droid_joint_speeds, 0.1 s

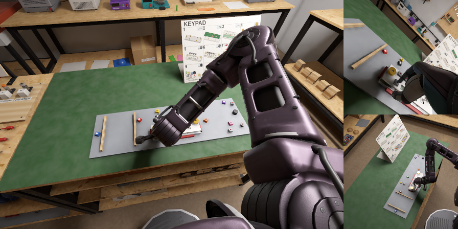R joints 100 35 -133 135 36 -81 132, 409 -121 57, 1 0 -100, 96 -30 1, 12, tips 13 22 104, 12 58 106, 6 36 62, -8 34 55, -18 33 49. Torso joints 722. Base. Head -24 52. Camera 119 -32 556, 57 -25 -78, -40 -92 0

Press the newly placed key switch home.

[0.13, 0.28, -0.13, 0.15, -0.22, 0.21, -0.27, 0.82, 0.000, 0.000, 0.000, 0.000, 0.000, 0.000, 0.000, 0.000, 0.000, 0.000, 0.000, 0.000, 0.000, 0.000, 0.000, 0.002, 0.000, 0.000, 0.00, 0.00, 0.00]
